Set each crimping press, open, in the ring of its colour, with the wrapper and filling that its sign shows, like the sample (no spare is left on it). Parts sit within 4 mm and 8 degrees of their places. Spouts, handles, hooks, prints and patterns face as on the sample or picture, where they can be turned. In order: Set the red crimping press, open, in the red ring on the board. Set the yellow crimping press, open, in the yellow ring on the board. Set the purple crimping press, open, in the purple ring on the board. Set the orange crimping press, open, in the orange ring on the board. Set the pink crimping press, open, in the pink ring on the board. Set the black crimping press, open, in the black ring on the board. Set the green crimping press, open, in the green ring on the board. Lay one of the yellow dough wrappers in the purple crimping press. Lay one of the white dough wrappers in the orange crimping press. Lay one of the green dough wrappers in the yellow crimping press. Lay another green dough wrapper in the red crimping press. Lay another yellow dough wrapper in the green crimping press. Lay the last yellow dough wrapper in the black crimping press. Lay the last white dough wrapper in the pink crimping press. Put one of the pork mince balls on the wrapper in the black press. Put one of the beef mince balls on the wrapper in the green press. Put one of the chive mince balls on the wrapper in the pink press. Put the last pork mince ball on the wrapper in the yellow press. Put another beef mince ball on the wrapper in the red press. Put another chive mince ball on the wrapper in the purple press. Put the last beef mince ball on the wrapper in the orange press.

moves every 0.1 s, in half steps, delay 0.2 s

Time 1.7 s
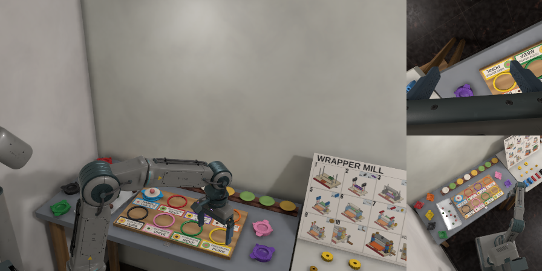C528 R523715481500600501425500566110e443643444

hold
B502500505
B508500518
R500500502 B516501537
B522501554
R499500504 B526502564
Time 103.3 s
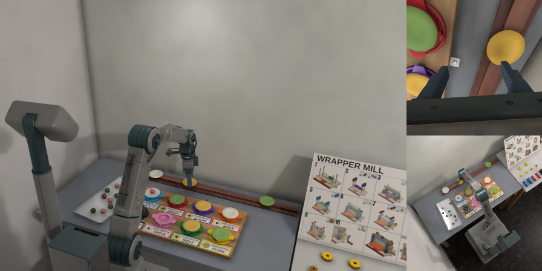C528 R496750607511599500498500600081e458657533

R496526535
R498518514
hold
hold
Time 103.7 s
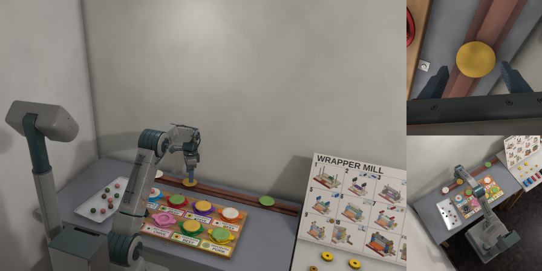C528 R494755622500600500480500598081e464666544

hold
hold
R502510500
R502520500
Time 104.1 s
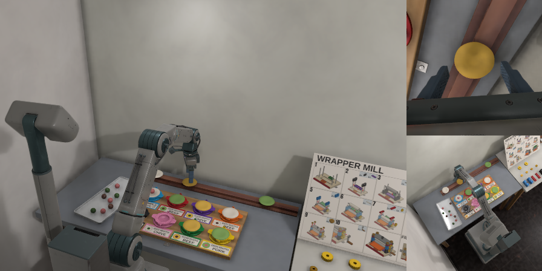C528 R494756622501600501480499598081e464667545

R502528500
R500530500
R500526500
R500520500
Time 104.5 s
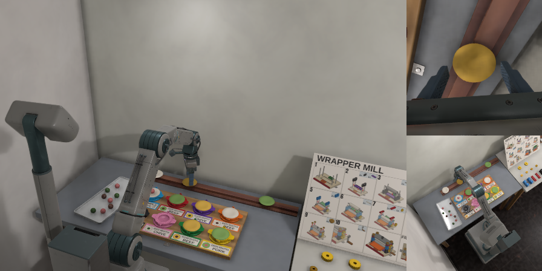C528 R494759622501600501480499598081e464668545

hold
R500502500
R500498500500500500489
hold
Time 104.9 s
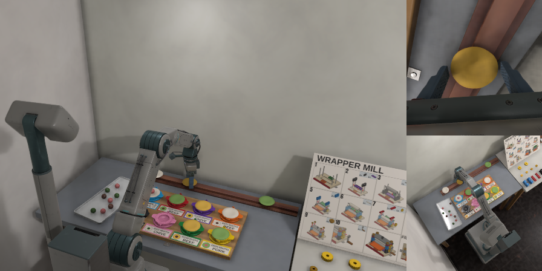C528 R494763622501600501480499598081e465669547

R500500500
hold
hold
hold
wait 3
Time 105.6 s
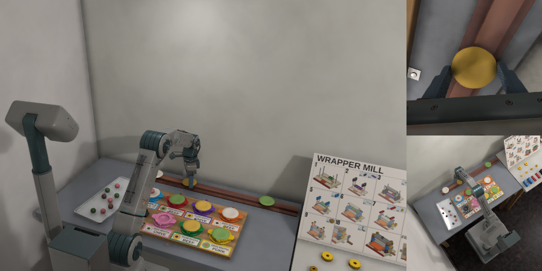C528 R494763622501600501480500598071e465669547

R500482500
R497462496
R480444477500498500500
R462440455
R443452436500496500500
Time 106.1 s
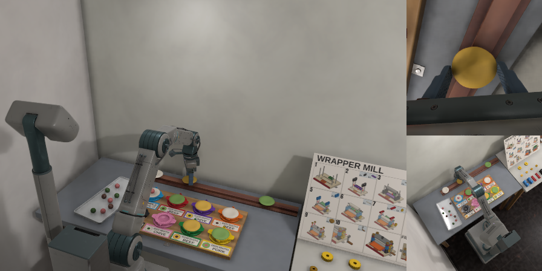C528 R494758622501600501480499598071e464668545

R433476424500494500500
R428492418500492500500
R428498417498492500500
R428500417498492500500
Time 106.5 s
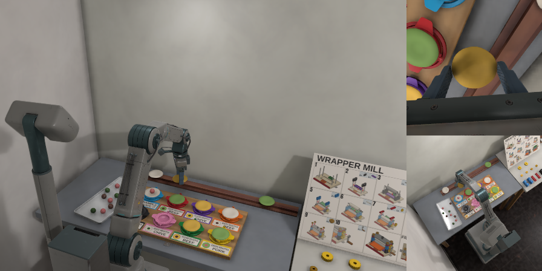C528 R481750608501600501476499597071e457656532

R428500417500492500500
R426498417500492500500
R428498417498492502500
R428500417498492502500
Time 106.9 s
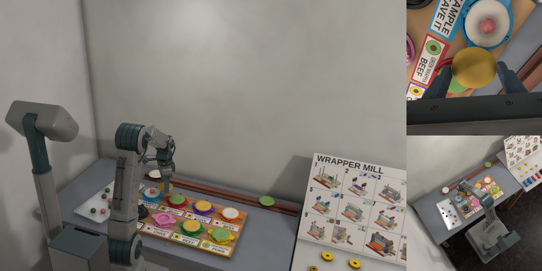C528 R466750589501600501471499596071e450648516

R428502417498492500500
R428508418500494500500
R435518423500496500500
R453534445498496500500
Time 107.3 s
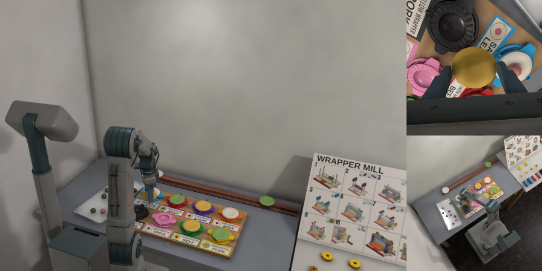C528 R452750574500600501466499594071e445643500

R473544468
R488540488
R497526496
R500512500
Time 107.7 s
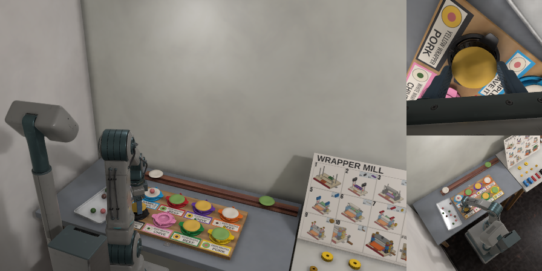C528 R441758561501600500463500593071e443642493

hold
hold
R500500500500500500510
hold
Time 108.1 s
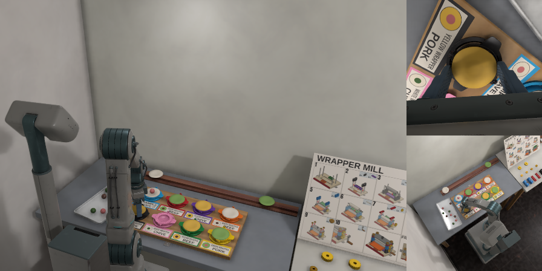C528 R441760561500600500463500593071e443642496

hold
hold
R500496500
R500482500
R501468506
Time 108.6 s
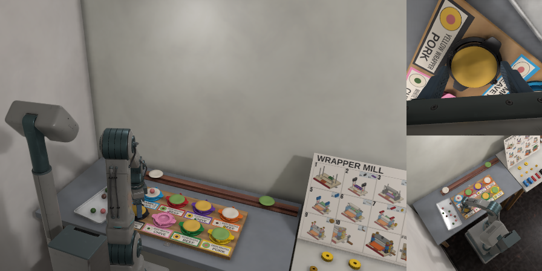C528 R441760561500600500463500593081e443642496

R505458534
R508456563500502500500
R512470587
R512486597500504500500
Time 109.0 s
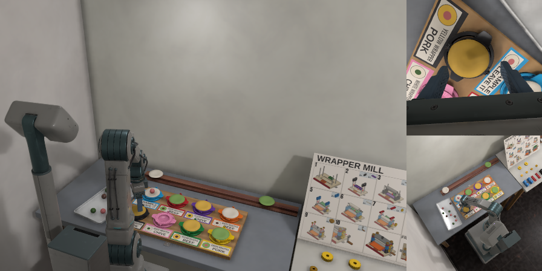C528 R441753566500600501463500593081e443642494

R513496603
R513500605500504500500
R513500603502504500500
R513500603502504500500
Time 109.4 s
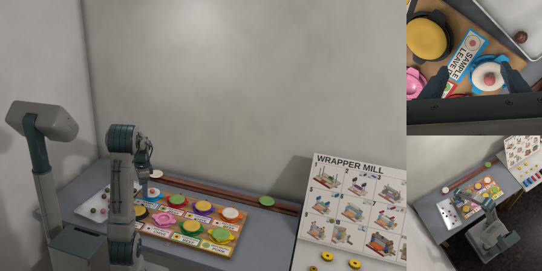C528 R444750584500600500465500594081e444645509

R513500603
R513502603500504500500
R513502603
R513502603502504502500
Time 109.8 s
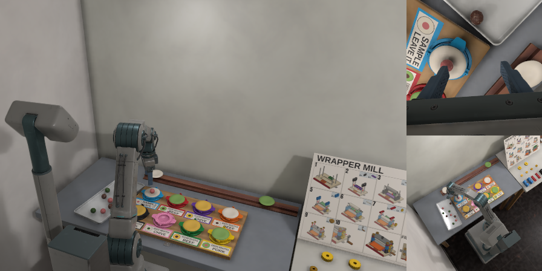C528 R446750609500600500468500595081e446652527

R514508599502504502500
R512516589502504500500
R508524563
R503526534
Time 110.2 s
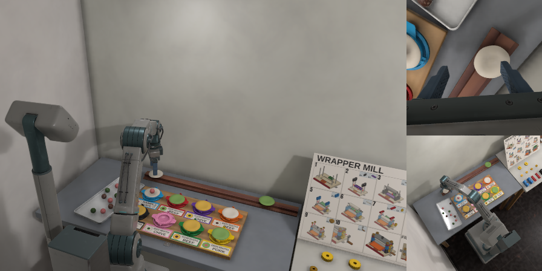C528 R449751630500600500471500596081e447664544

R502516512
R501504504
hold
hold
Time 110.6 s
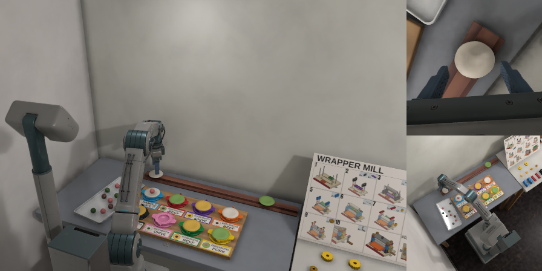C528 R450756637500600500471500596081e447672552

R500510500
R500520500
R500530500
R500532500
R500526500
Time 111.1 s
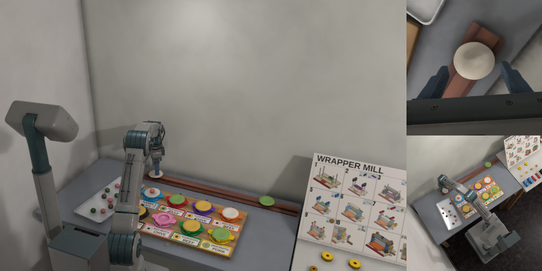C528 R450758637500600501471499596081e447672553

R500518498
hold
R500502500
hold
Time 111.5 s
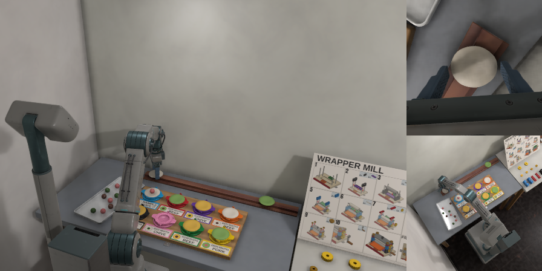C528 R450763637500600501471499596081e447674554

R500500500500500500489
hold
hold
hold
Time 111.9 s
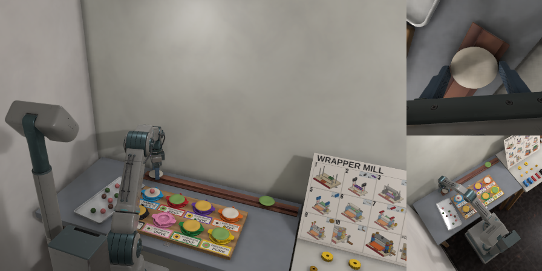C528 R450763637500600501471499596073e447674554

hold
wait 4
R502482500
R503464495
R506444475
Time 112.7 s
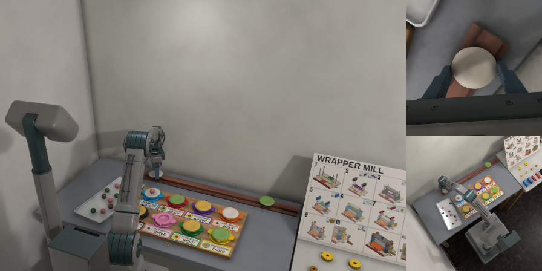C528 R450763637500600501471499596071e447674554

R512440447
R518452422500498500500e513438431
R523474405
R526490397498496500500
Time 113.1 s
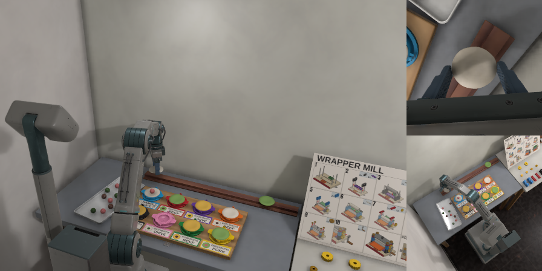C528 R452752630500600501471499596071e448667548

R523498395498496500500
R524500397500496500500
R526500397500496500500
R525498395
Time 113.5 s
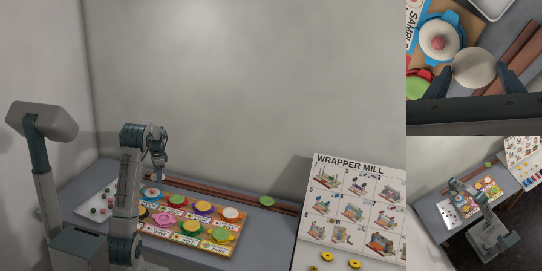C528 R457750608500600501469499595071e450654531

R525500395498498500500
R524500397498496500500
R526500397
R526500397498496500500
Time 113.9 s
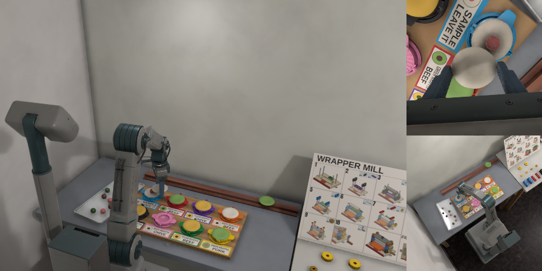C528 R463750586500600501466499594071e450646513

R524502397
R524510399500498500500
R523520405500498498500
R515532433
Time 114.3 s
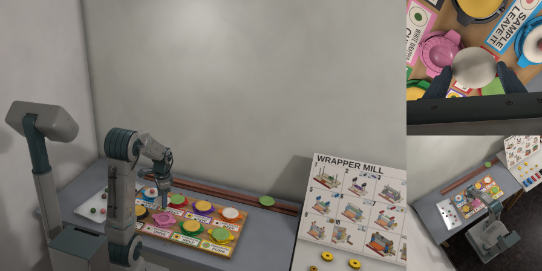C528 R468751563500600501464499593071e448642496

R508542464
R504538487498500500500
R501524496
R500512500
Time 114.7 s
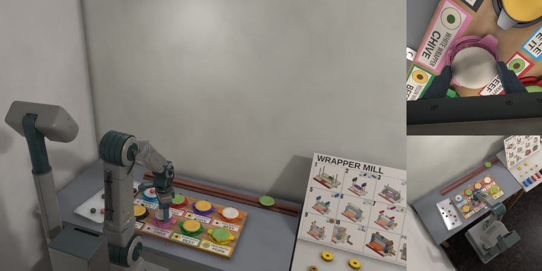C528 R471758551501600501463499593071e446641488

hold
hold
hold
R500500500500500500511
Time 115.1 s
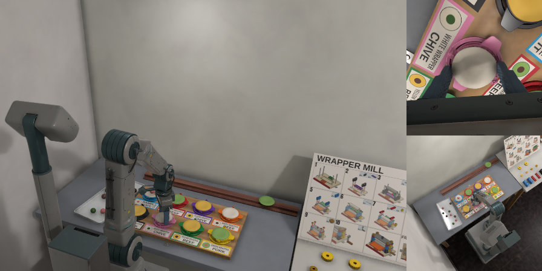C528 R471760551500600501463500593071e447642491

hold
hold
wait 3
R500496500
R498480500
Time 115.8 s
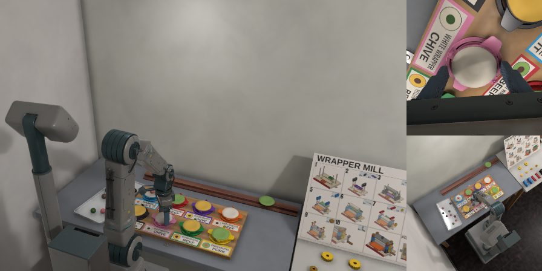C528 R471760551500600501463500593082e447642491

R492464503500498500460
R464456518500490500460
R434456533500478500460
R412472545500460500487
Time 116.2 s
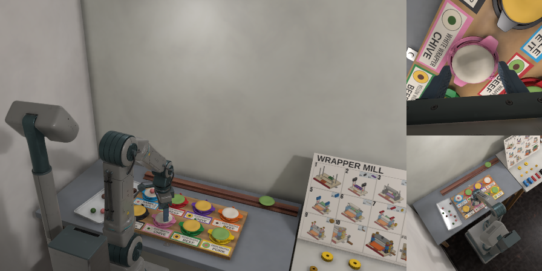C528 R470755552500600501462499593058e446641488

R400488549500446500500
R397498549500438500500
R397500549500436502500
R399500549500436502500
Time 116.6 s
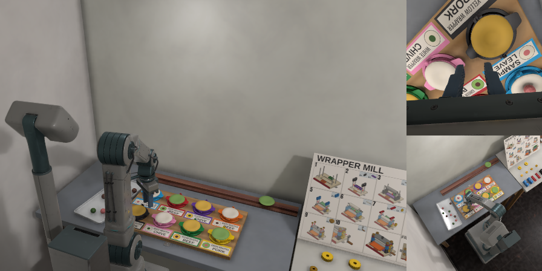C528 R453750560501600501439500579031e444641487

R399500551500438502500
R399500551500438500500
R399502549500438500500
R400508547500444502500
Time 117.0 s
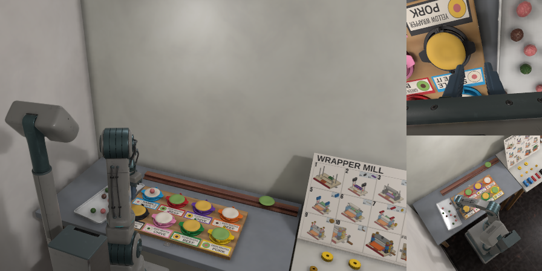C528 R428750571500600501407500538031e443642497

R410516545500452502500
R436524533500470500500
R464528518500488500500
R485518507
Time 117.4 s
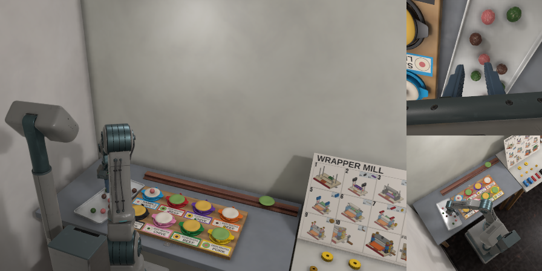C528 R408752581500600500400500499031e439646511

hold
R500500500
hold
hold
hold
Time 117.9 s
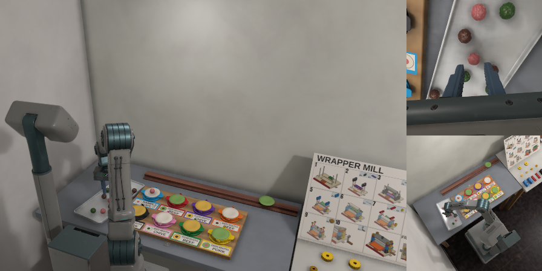C528 R405756582500600500400500497031e438648517

R502512500
R502528500
R500540500
R500542498
R500534500
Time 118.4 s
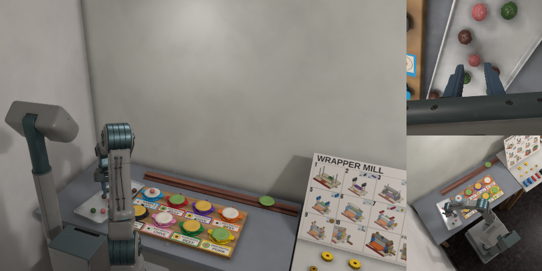C528 R405758583500600500400500497031e438648518

R500524500
hold
hold
hold
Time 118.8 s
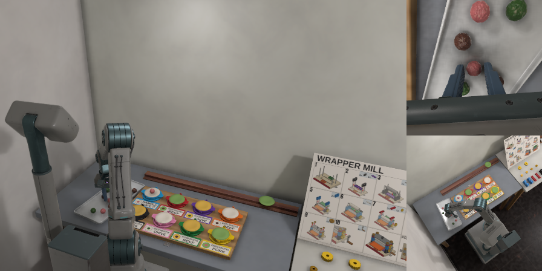C528 R405766582500600500400500497031e437650523

R500500500500500500490
hold
hold
hold
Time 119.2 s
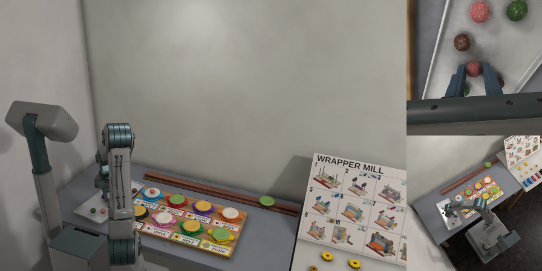C528 R405766582500600500400500497026e437650523

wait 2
R502484500
R504464497
R516440489
R535430480
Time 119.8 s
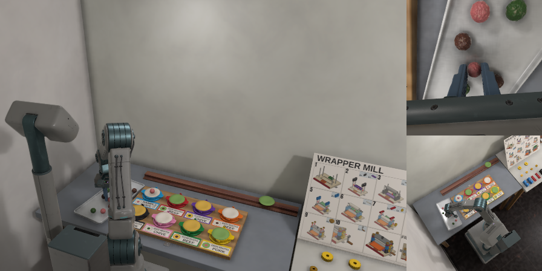C528 R405764582500600500400500497021e437650522

R559442464
R579464453
R589482447
R590496445
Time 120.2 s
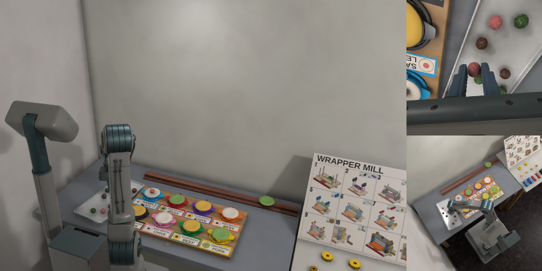C528 R414751577500600501400500497021e440645509

R590506445
R585514450
R563526463
R537536478
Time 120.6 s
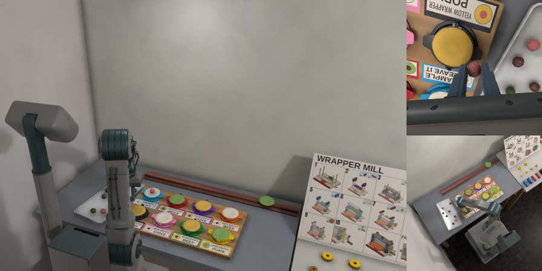C528 R431751567500600501400500497021e443642495

R515534492
R504524497500500500500
R500512498
R500504500
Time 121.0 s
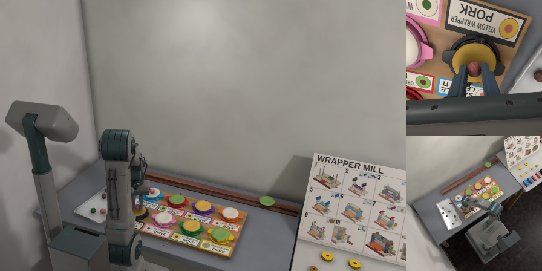C528 R441758561500600501400500497021e444642493

hold
hold
hold
R500500500500500500509
hold
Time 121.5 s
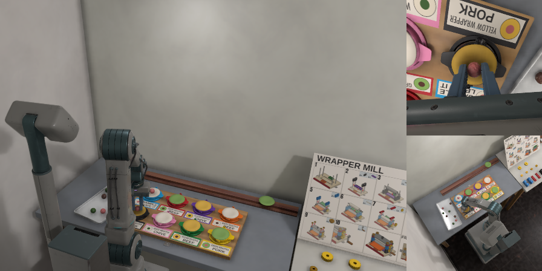C528 R441759561500600501400500497021e444642495

hold
hold
R500496500
R498482500
R492468501
